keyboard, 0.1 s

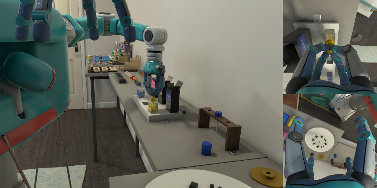R -86 -3 298, 0 100 0, 15 0 99, 126, tips 0 -73 123, 72 0 123, 0 72 123, -72 0 123. L 49 215 851, -1 100 0, -54 -1 -84, 6, tips 0 10 122, 10 0 122, 0 -10 122, -9 0 123. Base. Camera 321, 0 25 97, 100 -1 0

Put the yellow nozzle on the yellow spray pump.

L> f2 x6 thumb 0 -1 -1 index -1 0 -1 middle 0 2 -2 ring 1 0 -2
